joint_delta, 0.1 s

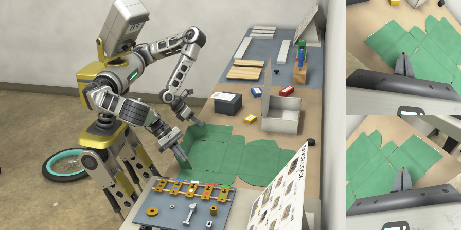R joints 102 38 -134 141 -151 87 -33, 384 -191 73, 68 -18 -71, -44 -88 -19, 2. L joints 114 2 -136 132 -127 81 -8, 375 104 73, 66 23 -71, 49 -85 18, 2. Torso joints 380. Base. Camera 836 -1519 989, -31 84 -46, 95 31 -6

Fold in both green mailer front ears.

R485529508507438464343498 L527481474514439458407498 T499 B500500500
